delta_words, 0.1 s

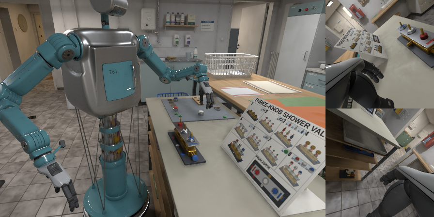R -337 539 526, 0 100 0, 80 0 -60, 96, tips 15 -12 123, 21 106 124, 4 106 125. L 256 393 1093, 0 100 -1, -39 0 92, 54, tips 15 -12 125, 24 -81 126, 6 -81 126. Base. Camera 1337, 0 36 93, 100 -1 0

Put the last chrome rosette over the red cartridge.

R right 0 tipaway 0 L right 29 down 6 away 47 ccw 8 open 1t500500500i500500500m500500500 B500500500
